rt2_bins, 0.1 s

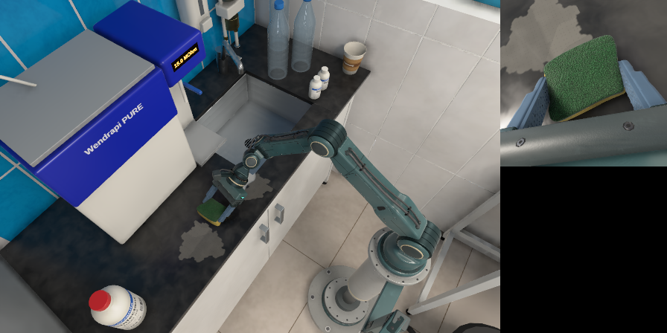R 551 213 919, 20 74 -64, 97 -25 0, 78. Camera 148 461 1905, 35 -39 -85, -80 -60 -6

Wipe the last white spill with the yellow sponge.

0 128 115 128 128 128 128 79
